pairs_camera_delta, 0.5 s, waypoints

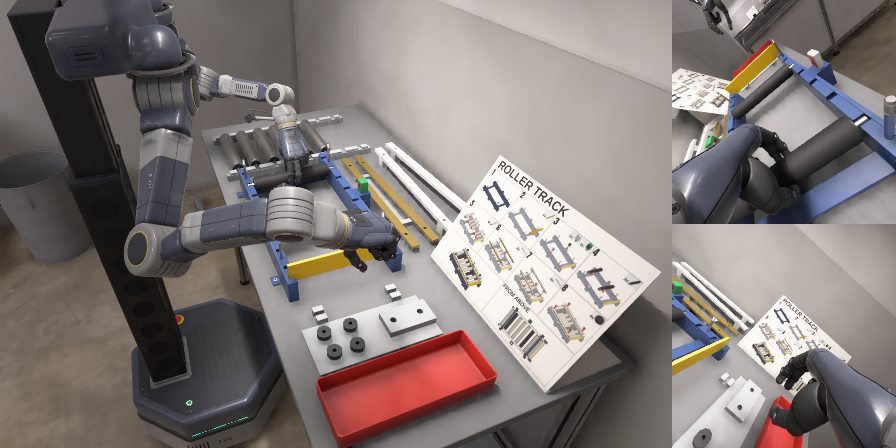R 67 63 836, 22 68 70, 82 -51 24, 30, tips 15 24 124, 24 69 126, 6 69 125, -10 40 65, -21 39 59. L -135 -144 1392, 1 79 61, -36 -57 74, 36, tips 15 -20 125, 24 -71 125, 6 -71 125, -10 -42 56, -22 -42 51. Base. Camera 794, -1 -79 -61

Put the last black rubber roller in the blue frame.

R: position x=+0 y=+1 z=+0 rotation rx=-0.1 ry=+0.0 rz=-0.1 grip=-1 thumb thumb_x=+0 thumb_y=+0 thumb_z=+0 index index_x=+0 index_y=+0 index_z=+0 middle middle_x=+1 middle_y=-1 middle_z=+0 ring ring_x=+0 ring_y=+0 ring_z=+0 little little_x=+0 little_y=+1 little_z=-1 | L: position x=+0 y=-2 z=+0 rotation rx=+0.1 ry=+0.0 rz=+0.0 grip=+26 thumb thumb_x=+0 thumb_y=+13 thumb_z=+0 index index_x=+0 index_y=-14 index_z=+0 middle middle_x=+0 middle_y=-14 middle_z=+0 ring ring_x=+0 ring_y=+2 ring_z=+5 little little_x=+1 little_y=+3 little_z=+4 | base forward=+0 left=+0 turn_left=+0.0
